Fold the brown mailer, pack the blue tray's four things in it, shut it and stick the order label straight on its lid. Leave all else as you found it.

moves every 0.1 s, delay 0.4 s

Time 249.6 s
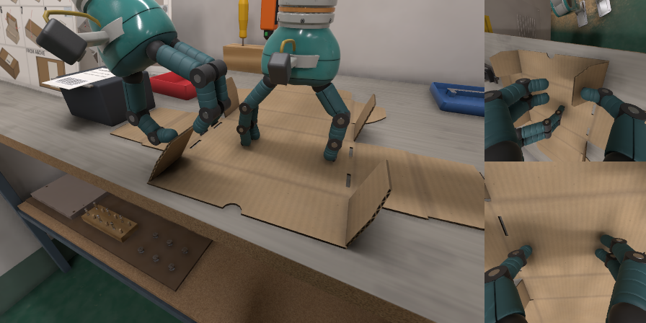C535 R516545324500600500408500539102t500439645i512561647m488555646e580462294 L483535311541589481418545535043t500531630i512470630m488470630e395465287 E502535

hold
hold
hold
hold
L501501501
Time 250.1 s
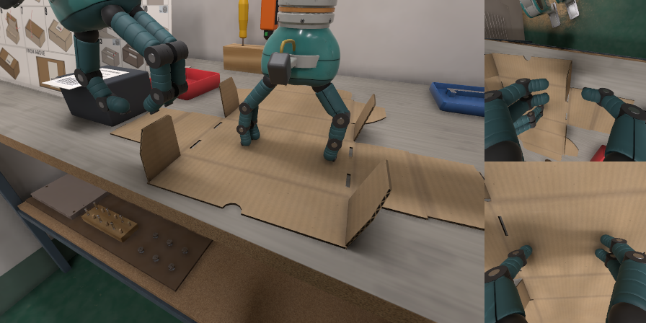C535 R516545324500600500408500539102t500439645i512561647m488555646e580462294 L471529313521597490411524538044t500531630i512470630m488470630e393455285 E502535

hold
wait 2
R501507498 L503511499500500502500t500490500i500508500m500508500
R502501498 L505520497501500503500t500497500i500501500m500501500
R502495498 L504522498t500493498i500504499m500504499
R501489499t500502500i500499500 L502518499t500498500i500505500m500505500
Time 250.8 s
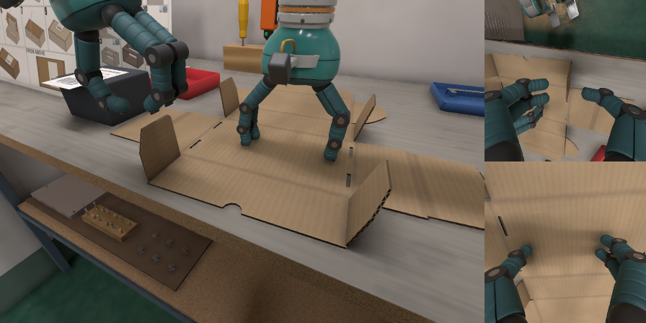C535 R516545324500600500408500539102t500439645i512561647m488555646e580462294 L471529313521597490411524538044t500531630i512470630m488470630e394455285 E502535

R501486500t500499500i500496500m500501500 L500517499i500505500m500505500
R501488500t500499500 L499517499t500499501i500504501m500504501
R501493500t500499500 L500512500t500498500i500505500m500505500
Lt500497500m500504500
L500501500t500497500
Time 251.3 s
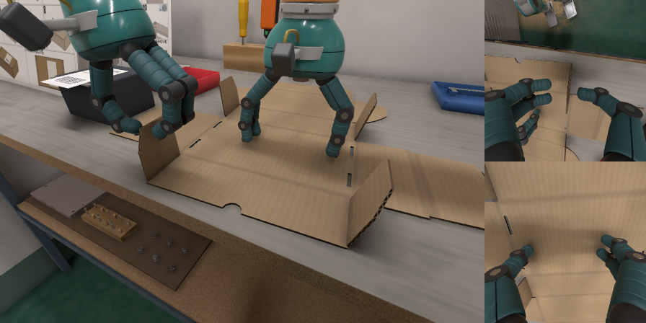C535 R517542324500600499408500539101t500441645i512562647m488557646e581460293 L473537312519598491410521539033t500524629i512475630m488475630e396459287 E502535

Lt500500499i500501500m500501500
Lt500495497i500505498m500505498
Lt500498500i500501500m500501500
Lt500498499i500502499m500502499
R499502499 L499501499t500500501i500498501m500498501
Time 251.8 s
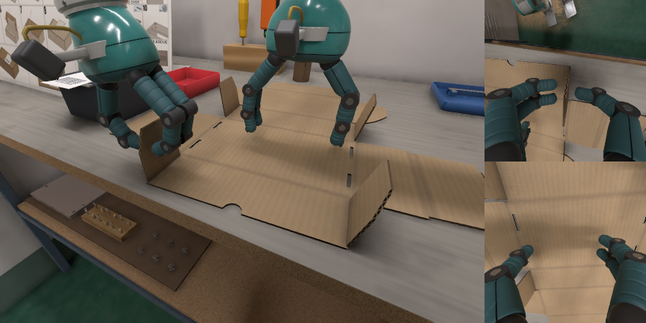C535 R517539324500600499408501540100t500441645i512558647m488558646e582459293 L473542312519598491410521539023t500521630i512481630m488482630e396462288 E502535

Lt500500501
R500501499
hold
hold
Lt500495500i500505500m500505500
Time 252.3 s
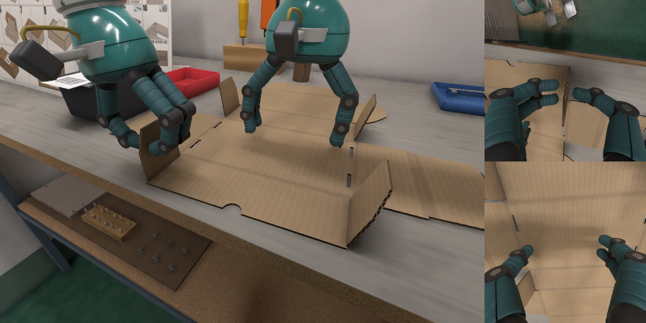C535 R517539323500600499408501540100t500441645i512558647m488558646e582459293 L472542312519598491410521539019t500519629i512483630m488483630e396462287 E502535

hold
Lt500495500
Lt500497500i500505500m500505500
Lt500497500i500505500m500505500
Lt500497500i500505500m500505500
Lt500496500i500505500m500505500
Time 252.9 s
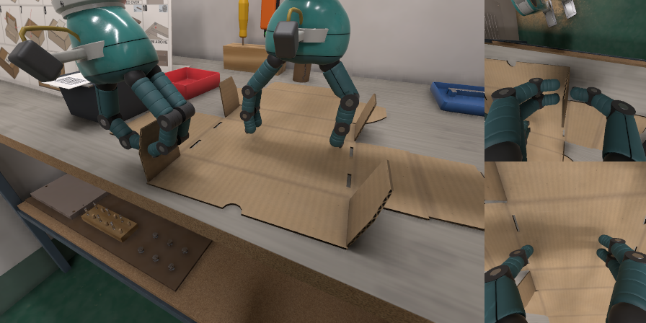C535 R517539323500600499408501540100t500441645i512558647m488558646e582459293 L472542312519598491410521539011t500514629i512486630m488486630e396462287 E502535

Lt500496500i500505500m500505500
Lt500496500i500504500m500504500
Lt500498498i500502499m500502499
Lt500495496i500504497m500504497
Lt500492493i500506495m500506495
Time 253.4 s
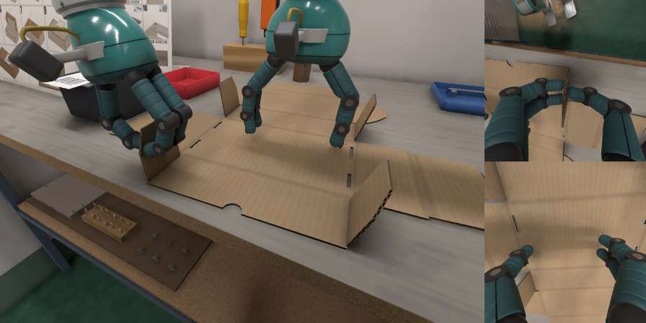C535 R517539323500600499408501540100t500441645i512558647m488558646e582459293 L472542312519598491410521539001t500511630i512492631m488492631e396462287 E502535

hold
Lt500491495i500507497m500507497
hold
Lt500492495
L501500500500500501500
hold
